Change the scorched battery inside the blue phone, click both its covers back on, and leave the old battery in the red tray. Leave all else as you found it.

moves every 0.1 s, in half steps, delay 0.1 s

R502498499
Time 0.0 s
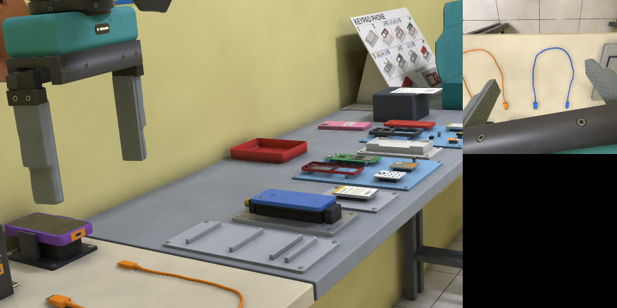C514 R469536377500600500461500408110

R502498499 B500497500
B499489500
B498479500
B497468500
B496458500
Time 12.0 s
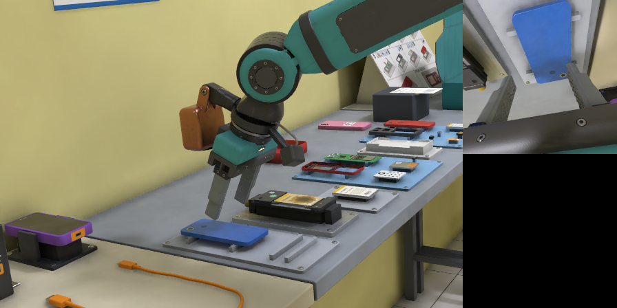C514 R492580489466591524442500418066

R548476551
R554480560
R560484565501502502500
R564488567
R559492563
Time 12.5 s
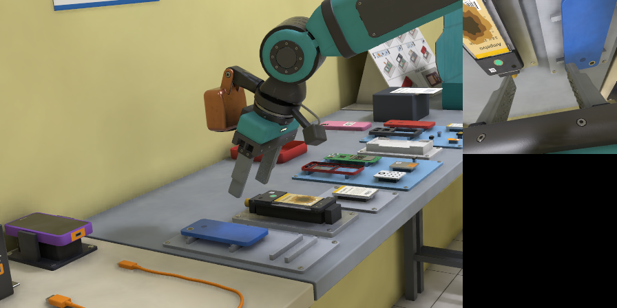C514 R503576500465591524442499419066

R550494553
R532494534
R517496517
hold
R504498502
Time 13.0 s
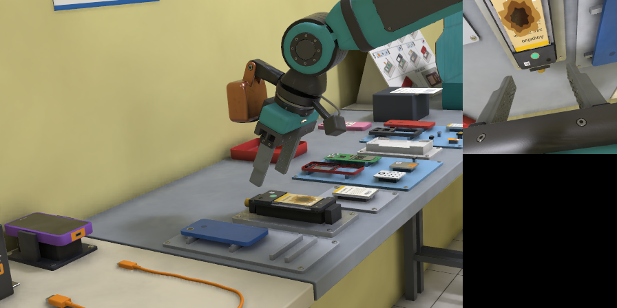C514 R509576507465590524442500419066

hold
hold
R497512502
R492526506
R492536506
R495536506
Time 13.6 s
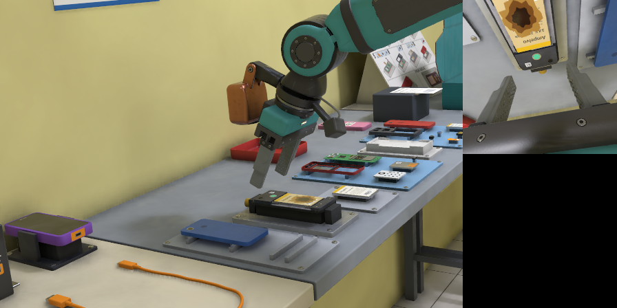C514 R508578508465590525442500419066

R500528503
R498520501
R500510500
hold
hold
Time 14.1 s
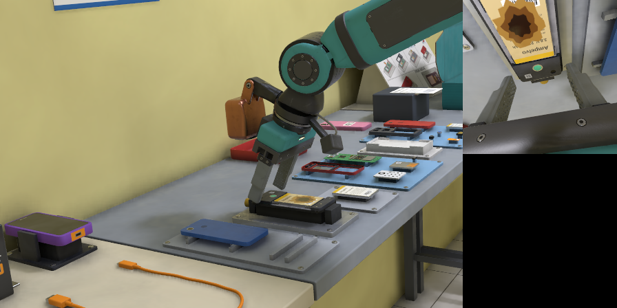C514 R507583509465590525442500419066

R502498499500500500460
R502498499500500500460
R502498499500500500460
R502498499500500500490
R502498499500500500490
R502498499500500500490
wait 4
R502492499
R502484499
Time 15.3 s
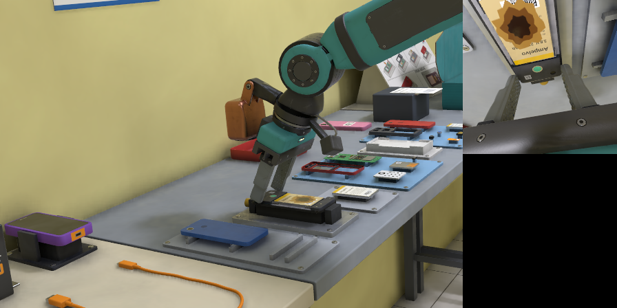C514 R507583509465591525442500419053

R503474493
R504468482
R506470461
R509474434
R513480402
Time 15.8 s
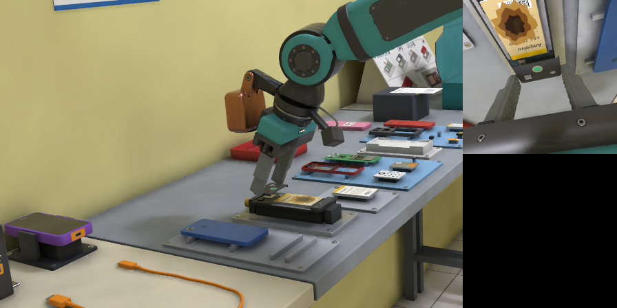C514 R508579504465591525442500419053

R515488376
R518496367
R517504370
R515510383
R514516399
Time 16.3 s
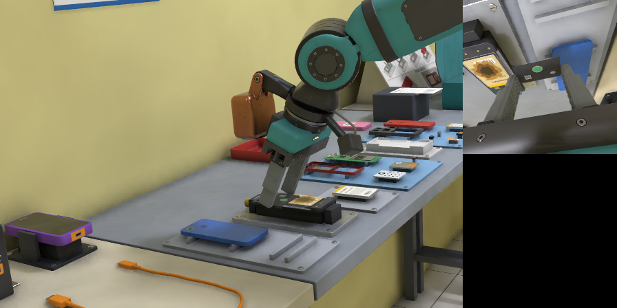C514 R511578480465590525442500419053

R512524420
R510530436
R507538455
R505542472
R502538486
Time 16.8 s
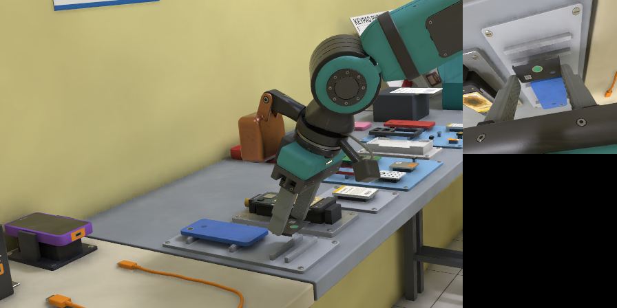C514 R512584468465590525442500419053

R503528493
R503516498
hold
hold
hold
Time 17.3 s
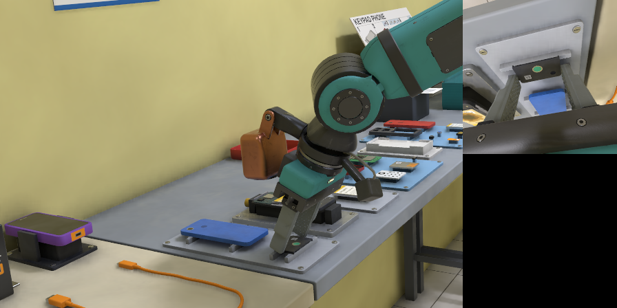C514 R512588467465591525442500419053

R502498499500500500511
hold
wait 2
R501496502
R501484502
R503470505500500500492
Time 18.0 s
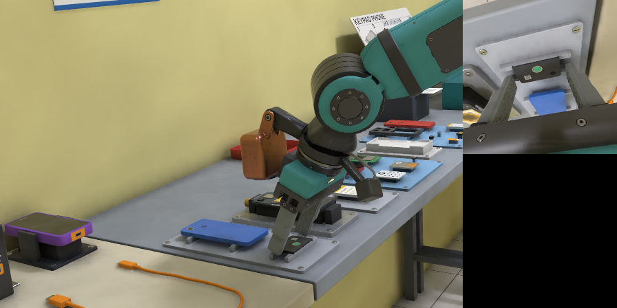C514 R512588467466591525442500419064

R505460511
R507458520
R509462530
R510466542
R514470554
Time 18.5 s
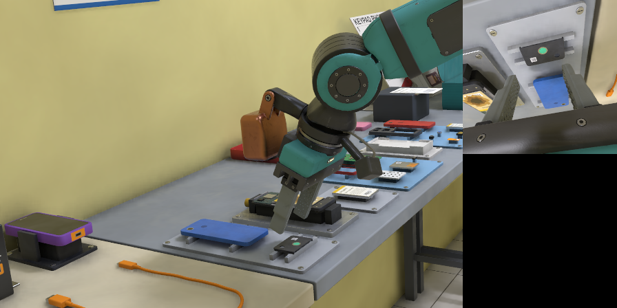C514 R513581471465591524442500419056

R517474564
R521478574
R522480583
R525484593
R524486599
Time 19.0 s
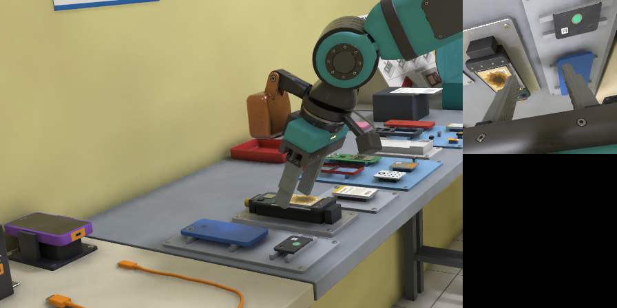C514 R517577486465591524442500419056

R522492590
R519494575
R513496550
hold
hold
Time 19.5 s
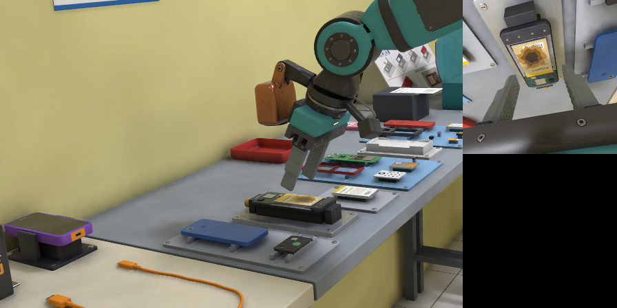C514 R520576499466591524442499419056

hold
hold
hold
R497512502
R493526505
R492536506
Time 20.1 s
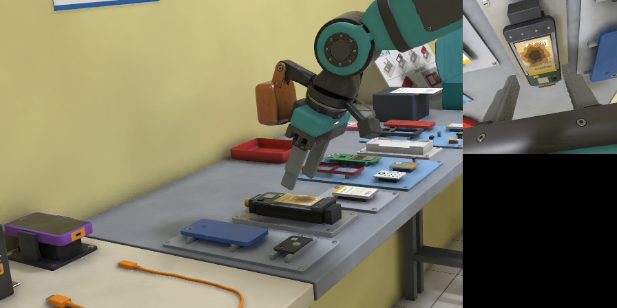C514 R519578500466591524442500419056

R493536505
R497528502
R498520501
R500510500
hold
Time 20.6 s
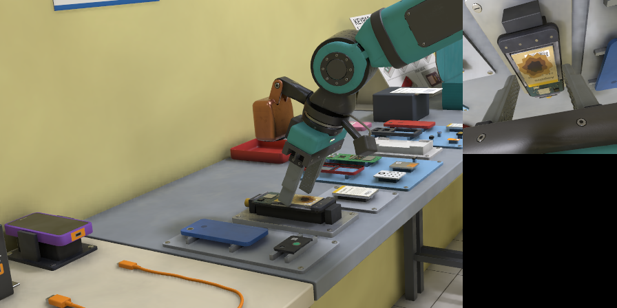C514 R518583501466591525442500419056

R502500499
R502498499500500500460
R502498499500500500460
R502498499500500500460
R502498499500500500490
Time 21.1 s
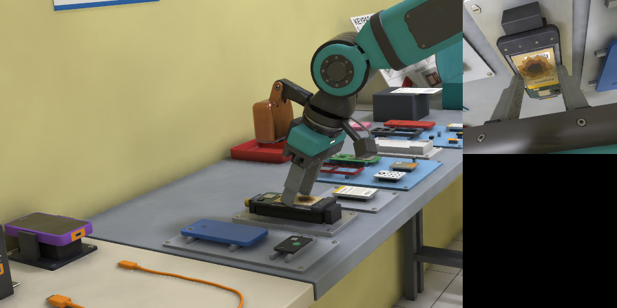C514 R518584501466591525442500419043

R502498499500500500490
R502498499500500500490
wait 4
R502490499
R503482500
R502464506
R500454514
R499448533
R500448552
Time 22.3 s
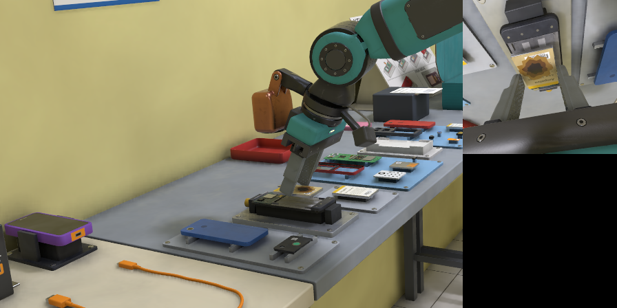C514 R518578503466591524442500419043

R499454574
R499462594
R497470620500504500500
R497478640501506502500
R496486656501508502500
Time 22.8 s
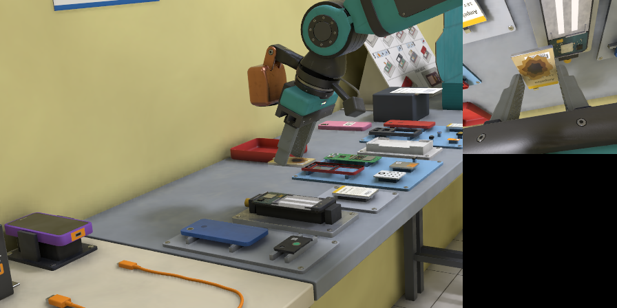C514 R517571522466591524441499419043

R497492666503508500500
R498498671502510499500
R497504674502510499500
R497506675502510499500
R497508675503510500500
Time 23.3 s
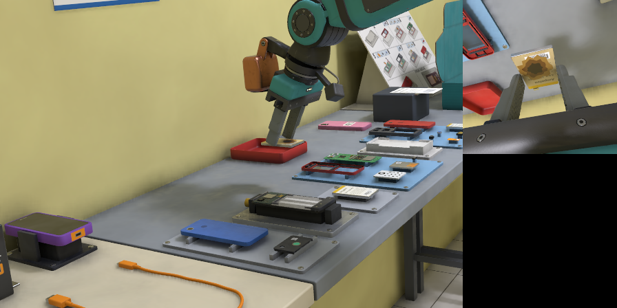C514 R516571555468591526436499423043

R498508673501512502500
R497508673501512502500
R497508673501510502500
R496508671503508500500
R497508661503506500500
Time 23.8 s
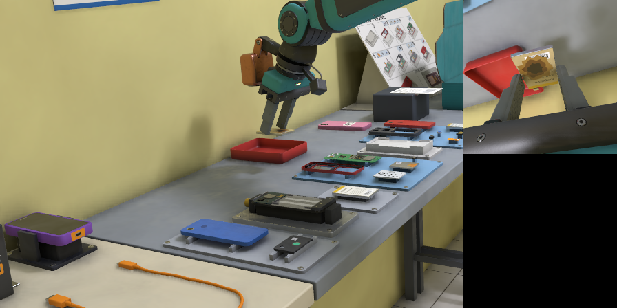C514 R516573589469591528431499427043

R496506647503506500500
R496504617
R498502586
R500500551
hold
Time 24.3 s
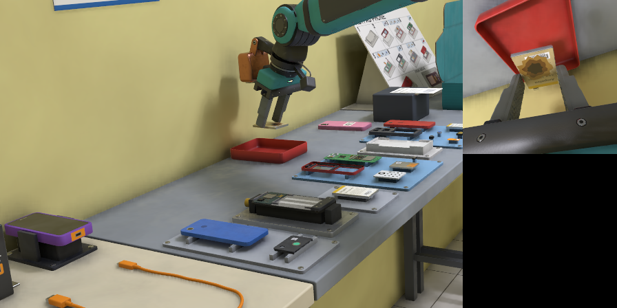C514 R515574612470591530429500429043

R501496507500500500500
hold
hold
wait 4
R500496497
hold
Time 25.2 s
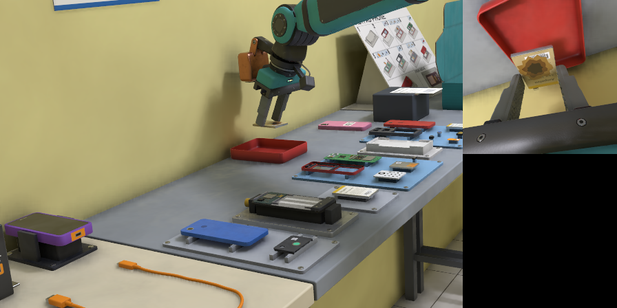C514 R515574613470591530429500429043

hold
R499508490
R496522484
R493536482
R494544483
R496550487
R500554492
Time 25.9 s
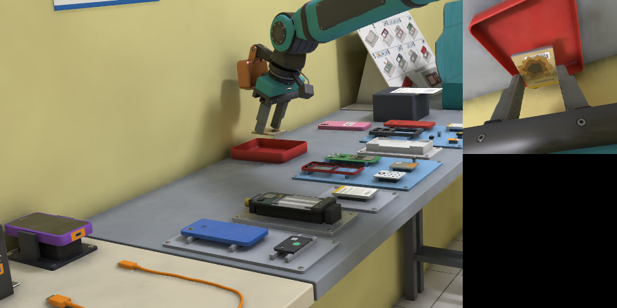C514 R514580611470591530429500429043

R500552494
R500542497
R500530497
R500518497
hold
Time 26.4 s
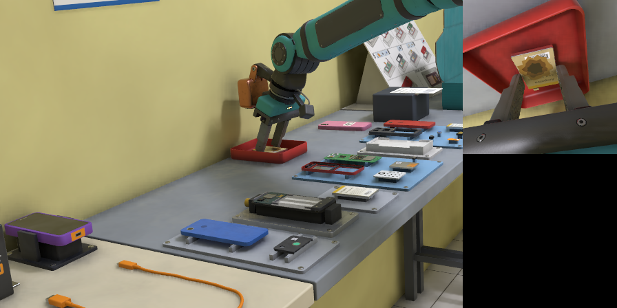C514 R513590610470591530429500429043

hold
hold
R501498499
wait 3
R501498499500498500511
hold
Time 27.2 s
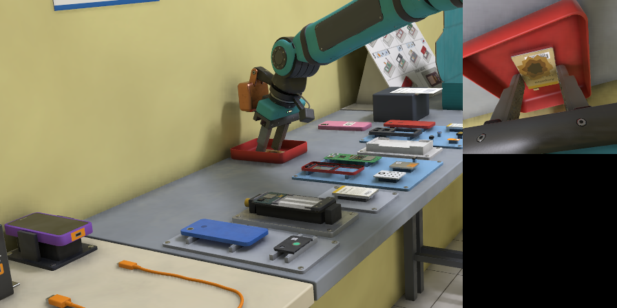C514 R513591610470591530430500429053

hold
hold
R501492496
R501476496
R503458492500500500503
R506442483
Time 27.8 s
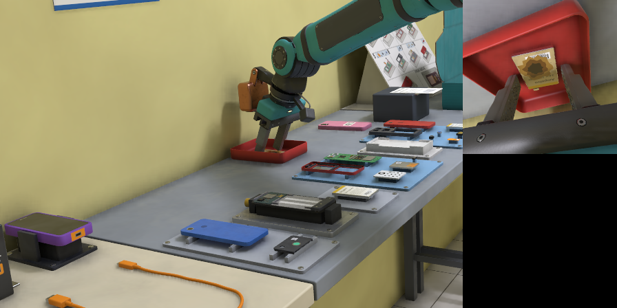C514 R514589610470591529430500429054

R510436473
R516438459
R520444446
R526452430500496500500
R530460414
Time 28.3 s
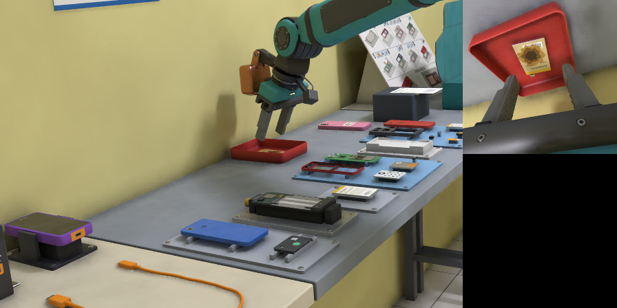C514 R516578604470591529430500429057

R535470399500494500500
R541478383500492500500
R546486371500490500500
R552492359500488500500
R556500350500488500500
